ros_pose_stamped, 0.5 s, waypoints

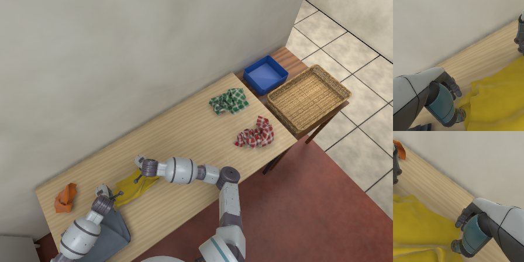R 756 -111 43, -6 0 -100, 100 8 -6, 35, tips 21 30 153, 30 85 155, 6 85 155. L 725 140 43, -6 -1 -100, -99 -16 6, 35, tips 21 -30 153, 30 -86 155, 6 -86 154. Base. Camera 175 -168 1500, 38 -22 -90, -56 -83 -4
right_pose: {position: {x: 0.7563, y: -0.1107, z: 0.0428}, orientation: {x: -0.679, y: -0.734, z: 0.020, w: 0.021}}
right_gripper: {position: 0.0346}
right_thumb: {thumb_x: 0.0213, thumb_y: 0.0303, thumb_z: 0.1533}
right_index: {index_x: 0.0300, index_y: 0.0853, index_z: 0.1547}
right_middle: {middle_x: 0.0059, middle_y: 0.0853, middle_z: 0.1547}
left_pose: {position: {x: 0.7247, y: 0.1399, z: 0.0431}, orientation: {x: 0.761, y: -0.648, z: -0.020, w: 0.026}}
left_gripper: {position: 0.0353}
left_thumb: {thumb_x: 0.0212, thumb_y: -0.0300, thumb_z: 0.1530}
left_index: {index_x: 0.0299, index_y: -0.0855, index_z: 0.1548}
left_middle: {middle_x: 0.0056, middle_y: -0.0858, middle_z: 0.1544}
base: {forward: 0.0000, left: 0.0000, turn_left: 0.000}

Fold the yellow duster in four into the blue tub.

right_pose: {position: {x: 0.7707, y: -0.1111, z: 0.0456}, orientation: {x: -0.678, y: -0.733, z: 0.040, w: 0.039}}
right_gripper: {position: 0.0347}
right_thumb: {thumb_x: 0.0214, thumb_y: 0.0299, thumb_z: 0.1533}
right_index: {index_x: 0.0300, index_y: 0.0854, index_z: 0.1547}
right_middle: {middle_x: 0.0059, middle_y: 0.0854, middle_z: 0.1547}
left_pose: {position: {x: 0.7363, y: 0.1417, z: 0.0465}, orientation: {x: 0.760, y: -0.648, z: -0.037, w: 0.045}}
left_thumb: {thumb_x: 0.0210, thumb_y: -0.0301, thumb_z: 0.1526}
left_index: {index_x: 0.0299, index_y: -0.0856, index_z: 0.1541}
left_middle: {middle_x: 0.0059, middle_y: -0.0859, middle_z: 0.1541}
base: {forward: 0.0000, left: 0.0001, turn_left: 0.000}
